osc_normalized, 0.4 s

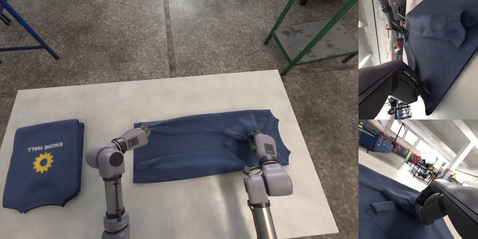R 377 -311 45, 37 2 -93, 91 -21 36, 0, tips 15 51 119, 21 59 126, 5 58 126, -11 50 122, -29 52 110. L 440 158 32, 70 4 -72, -5 100 0, 0, tips 15 -48 120, 22 -61 126, 5 -58 125, -11 -53 122, -30 -54 110. Base. Camera 216 -2 741, 36 -2 -93, -4 -100 0

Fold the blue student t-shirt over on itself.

[-0.045, 0.001, -0.013, -0.002, -0.038, 0.001, 1.00, -0.009, -0.054, 0.043, 0.000, 0.034, 0.019, 0.000, 0.016, 0.013, 0.000, 0.014, 0.000, 0.001, 0.013, 0.000, -0.029, 0.011, -0.011, 0.013, -0.031, 0.000, 1.00, -0.011, 0.053, 0.049, 0.000, -0.028, 0.020, 0.000, -0.014, 0.008, 0.000, 0.000, 0.000, 0.000, 0.000, 0.000, 0.000, 0.000, 0.000]
